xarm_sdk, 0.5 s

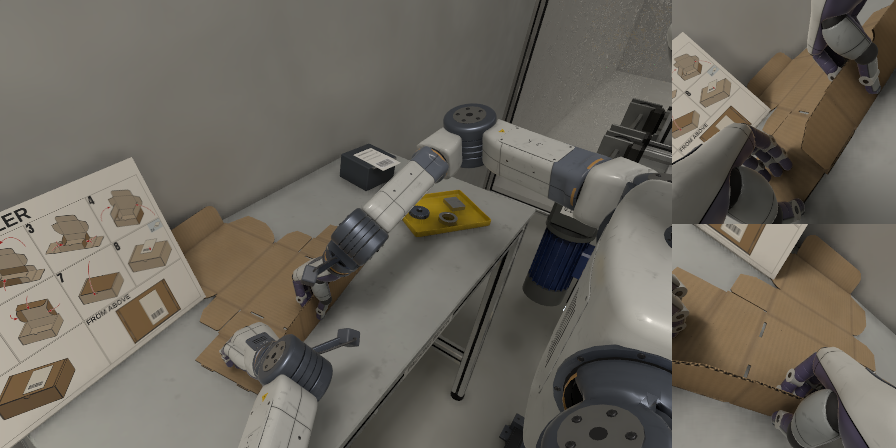R 508 -44 22, -16 3 -99, 98 -13 -16, 0, tips 12 36 123, 22 47 122, 4 51 123, -13 54 121, -28 57 110. L 511 114 21, 20 -10 -97, -89 39 -22, 33, tips 15 -21 125, 21 -69 125, 4 -69 125, -13 -70 122, -27 -72 109. Base. Camera 171 491 675, 41 -71 -57, -84 -54 7
right.set_servo_cartesian([508.4, -44.1, 22.4, -170.6, -0.4, 82.1])
right.set_gripper_position(0)
right.move_thumb(12.3, 36.2, 123.0)
right.move_index(22.3, 46.5, 122.4)
right.move_middle(3.9, 50.7, 122.5)
right.move_ring(-12.8, 54.1, 121.1)
right.move_little(-28.5, 56.8, 110.2)
left.set_servo_cartesian([511.0, 114.0, 21.1, -167.1, -0.8, -113.7])
left.set_gripper_position(292)
left.move_thumb(15.2, -21.4, 124.9)
left.move_index(21.0, -69.5, 125.3)
left.move_middle(4.1, -69.4, 125.4)
left.move_ring(-12.6, -69.5, 121.9)
left.move_little(-27.0, -72.4, 109.2)
base.move(0.0, 0.0, 0.0)

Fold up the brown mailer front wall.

right.set_servo_cartesian([518.9, -47.1, 20.6, -171.0, -0.3, 81.1])
right.move_thumb(20.3, 76.1, 99.2)
right.move_index(20.2, 38.0, 117.6)
right.move_middle(4.2, 46.1, 120.4)
right.move_ring(-11.5, 48.7, 118.4)
right.move_little(-30.4, 53.5, 109.2)
left.set_servo_cartesian([523.5, 115.9, 16.0, -166.0, -0.2, -113.8])
left.set_gripper_position(160)
left.move_thumb(10.2, -49.5, 116.9)
left.move_index(21.0, -68.8, 125.8)
left.move_little(-27.1, -72.2, 109.2)
base.move(0.0, -0.1, 0.0)
